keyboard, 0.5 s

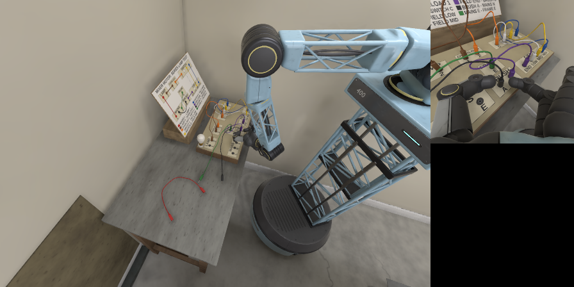R 202 841 750, -38 47 80, 89 -6 46, 23, tips 0 -24 158, 30 125 157, 0 22 160, -30 123 159. Base. Camera 1732, 5 79 61, 100 -6 0

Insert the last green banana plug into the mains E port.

> a1 r28 s57 k7 e5 l3 x1
